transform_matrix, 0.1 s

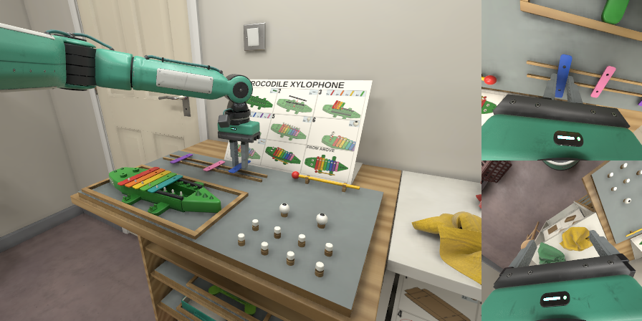R 577 -154 281, 0 0 -100, 10 100 0, 110. L 649 435 55, 0 0 -100, -31 95 0, 21. Base. Camera 197 -109 336, 60 72 -36, 76 -65 -4
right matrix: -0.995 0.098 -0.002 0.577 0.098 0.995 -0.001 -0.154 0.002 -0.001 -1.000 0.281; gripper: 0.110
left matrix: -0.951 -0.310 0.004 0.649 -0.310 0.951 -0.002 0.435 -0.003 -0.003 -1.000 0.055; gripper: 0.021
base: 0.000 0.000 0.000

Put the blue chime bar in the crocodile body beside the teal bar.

right matrix: -0.995 0.099 -0.002 0.577 0.099 0.995 -0.001 -0.154 0.002 -0.001 -1.000 0.281
left matrix: -0.953 -0.302 0.002 0.616 -0.302 0.953 -0.002 0.436 -0.002 -0.003 -1.000 0.078; gripper: 0.000
